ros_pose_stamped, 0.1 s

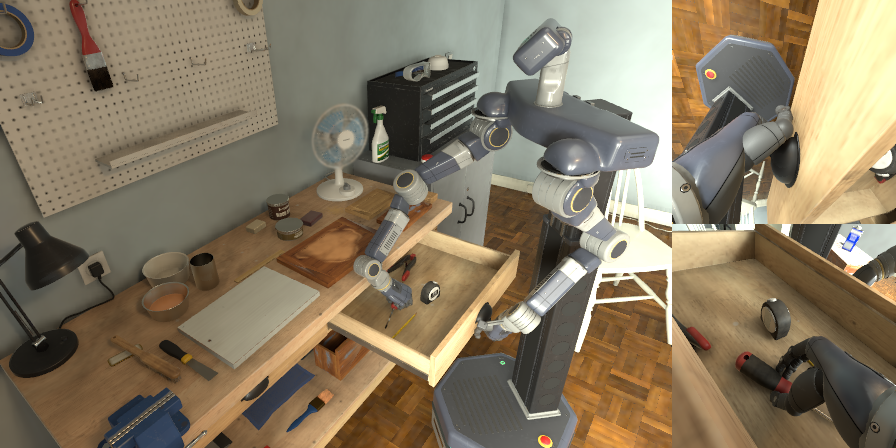R 400 -89 21, 1 -37 -93, -94 32 -13, 26, tips 14 21 125, 24 64 125, 6 60 126, -10 43 56, -22 42 51. L 145 31 26, 7 -98 -19, 1 -19 98, 0, tips 54 -89 73, 20 -36 107, 6 -38 105, -16 -134 108, -35 -118 92. Camera 663 1082 1057, -5 -86 -51, -99 10 -7
right_pose: {position: {x: 0.4004, y: -0.0886, z: 0.0214}, orientation: {x: 0.561, y: -0.806, z: 0.156, w: 0.105}}
right_gripper: {position: 0.0259}
right_thumb: {thumb_x: 0.0144, thumb_y: 0.0211, thumb_z: 0.1248}
right_index: {index_x: 0.0237, index_y: 0.0642, index_z: 0.1249}
right_middle: {middle_x: 0.0065, middle_y: 0.0598, middle_z: 0.1260}
right_ring: {ring_x: -0.0099, ring_y: 0.0432, ring_z: 0.0556}
right_little: {little_x: -0.0218, little_y: 0.0418, little_z: 0.0508}
left_pose: {position: {x: 0.1448, y: 0.0306, z: 0.0264}, orientation: {x: 0.771, y: 0.025, z: 0.022, w: 0.636}}
left_gripper: {position: 0.0000}
left_thumb: {thumb_x: 0.0536, thumb_y: -0.0889, thumb_z: 0.0727}
left_index: {index_x: 0.0199, index_y: -0.0362, index_z: 0.1068}
left_middle: {middle_x: 0.0057, middle_y: -0.0380, middle_z: 0.1045}
left_ring: {ring_x: -0.0157, ring_y: -0.1336, ring_z: 0.1079}
left_little: {little_x: -0.0349, little_y: -0.1178, little_z: 0.0916}

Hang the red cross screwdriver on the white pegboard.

right_pose: {position: {x: 0.4002, y: -0.0880, z: 0.0214}, orientation: {x: 0.561, y: -0.806, z: 0.156, w: 0.105}}
right_gripper: {position: 0.0429}
right_thumb: {thumb_x: 0.0144, thumb_y: 0.0111, thumb_z: 0.1238}
right_index: {index_x: 0.0237, index_y: 0.0762, index_z: 0.1249}
right_middle: {middle_x: 0.0065, middle_y: 0.0778, middle_z: 0.1250}
right_ring: {ring_x: -0.0099, ring_y: 0.0412, ring_z: 0.0596}
right_little: {little_x: -0.0218, little_y: 0.0398, little_z: 0.0548}
left_pose: {position: {x: 0.1426, y: 0.0331, z: 0.0267}, orientation: {x: 0.771, y: 0.025, z: 0.021, w: 0.635}}
left_thumb: {thumb_x: 0.0533, thumb_y: -0.0881, thumb_z: 0.0724}
left_index: {index_x: 0.0199, index_y: -0.0412, index_z: 0.1088}
left_middle: {middle_x: 0.0047, middle_y: -0.0370, middle_z: 0.1015}
left_ring: {ring_x: -0.0159, ring_y: -0.1329, ring_z: 0.1079}
left_little: {little_x: -0.0344, little_y: -0.1175, little_z: 0.0918}
